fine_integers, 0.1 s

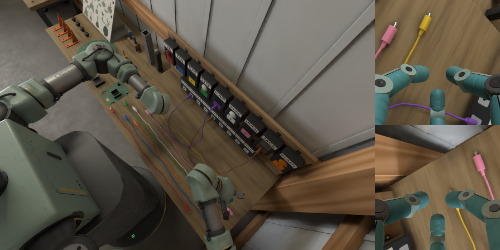R 475 -381 129, 36 -51 -78, -40 67 -62, 23, tips 0 -20 146, 17 9 147, -16 10 147. L 511 163 106, 25 50 -83, 35 75 56, 23, tips 0 20 147, 17 -10 147, -17 -10 147. Base. Camera 298 -285 894, 28 30 -91, 76 -65 2
47472,-38108,12857,-7579,26660,-9180,2277,0,-1983,14643,1692,922,14668,-1644,965,14665,51123,16257,10634,6354,28068,8577,2323,0,1972,14686,1730,-952,14695,-1683,-959,14669,0,0,0

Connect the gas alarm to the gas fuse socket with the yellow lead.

48650,-38279,10132,-5361,27688,-9733,2402,0,-2026,14689,1772,952,14695,-1723,1007,14694,50477,18558,9492,3516,28840,9391,2344,0,1968,14690,1766,-960,14708,-1695,-954,14677,8,3,2
